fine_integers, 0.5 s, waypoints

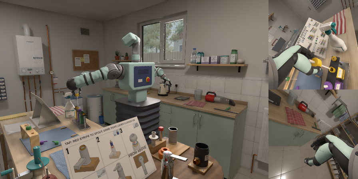R 30 -561 290, 0 0 -100, -72 -69 0, 40, tips 12 13 104, 18 66 105, 3 66 105. L 439 336 274, 0 0 -100, -70 -72 0, 26, tips 13 -19 104, 18 -58 105, 3 -57 105. Base. Camera -973 1001 571, 69 -70 -17, -71 -70 -1
3014,-56134,29044,28887,-12271,-32,4031,1237,1273,10420,1794,6562,10535,325,6567,10522,43854,33551,27434,29074,-11818,4,2576,1299,-1920,10415,1755,-5762,10530,333,-5750,10524,0,0,0

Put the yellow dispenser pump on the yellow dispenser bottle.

3091,-56167,29026,28895,-12270,-47,4049,1221,1286,10420,1800,6570,10534,327,6559,10516,43801,33644,20920,29182,-11836,-142,1084,1386,-2984,10155,1711,-4969,10346,349,-5473,10439,-6,-5,1
